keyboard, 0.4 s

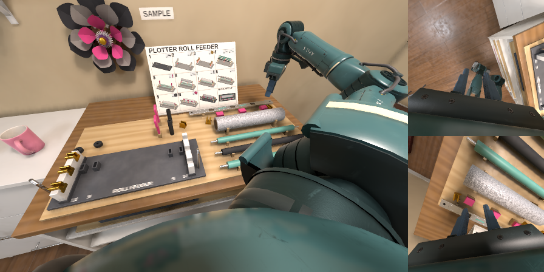R 279 310 575, -1 100 -2, -55 -2 -83, 34. L -447 244 -102, 0 100 0, 42 0 91, 32. Base. Head -45 45. Camera 1295, 0 71 71, 100 0 0

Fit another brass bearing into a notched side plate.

R> d45 f52 w37 e26
